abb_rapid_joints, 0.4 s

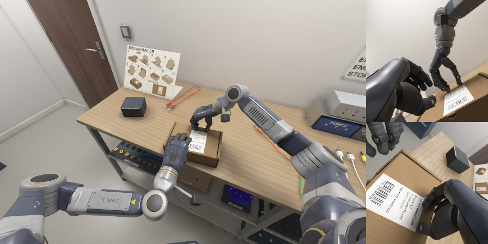R joints 38 69 -69 72 87 -73 -42, 570 -130 976, 0 1 -100, 37 93 1, 29, tips 11 23 125, 21 66 125, 4 67 125, -12 67 122, -28 69 110. L joints 30 55 -119 115 -49 -73 98, 452 -54 1020, 75 -34 -56, -51 23 -83, 18, tips 15 -30 124, 21 -63 125, 4 -63 125, -12 -64 122, -27 -66 110. Torso joints 607. Base. Head -5 44. Camera 116 -8 1472, 71 -6 -70, -9 -100 0
T_ROB_R: MoveAbsJ [37.7,68.7,-69.0,72.3,87.4,-73.0,-41.8], vmax, fine, tool0;
T_ROB_R: g_MoveTo 28.8;
T_ROB_R: Set_thumb [11.4,22.7,125.2];
T_ROB_R: Set_index [20.9,66.4,125.4];
T_ROB_R: Set_middle [4.1,66.8,125.4];
T_ROB_R: Set_ring [-12.4,66.5,121.5];
T_ROB_R: Set_little [-27.6,68.9,109.5];
T_ROB_L: MoveAbsJ [30.4,55.1,-118.7,114.9,-48.9,-72.8,98.3], vmax, fine, tool0;
T_ROB_L: g_MoveTo 17.8;
T_ROB_L: Set_thumb [15.1,-30.4,124.2];
T_ROB_L: Set_index [20.7,-63.4,125.5];
T_ROB_L: Set_middle [3.7,-63.0,125.3];
T_ROB_L: Set_ring [-12.0,-63.8,121.7];
T_ROB_L: Set_little [-27.3,-66.0,109.6];
Set_torso [607.1];
Set_base [0.0,0.0,0.0];
Set_head [-5.0,44.1];

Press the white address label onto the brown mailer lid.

T_ROB_R: MoveAbsJ [40.0,67.7,-70.8,77.5,87.4,-72.2,-39.9], vmax, fine, tool0;
T_ROB_R: g_MoveTo 25.3;
T_ROB_R: Set_thumb [15.2,26.8,124.9];
T_ROB_R: Set_index [20.9,66.3,125.1];
T_ROB_R: Set_middle [4.0,66.4,125.8];
T_ROB_R: Set_little [-27.7,69.4,109.4];
T_ROB_L: MoveAbsJ [46.9,66.3,-121.1,125.7,-40.8,-66.8,100.1], vmax, fine, tool0;
T_ROB_L: Set_thumb [14.9,-30.2,124.1];
T_ROB_L: Set_index [20.7,-63.5,125.5];
T_ROB_L: Set_middle [3.7,-63.1,125.3];
T_ROB_L: Set_ring [-12.0,-63.9,121.7];
T_ROB_L: Set_little [-27.4,-66.2,109.7];
Set_torso [606.2];
Set_head [-5.2,44.0];
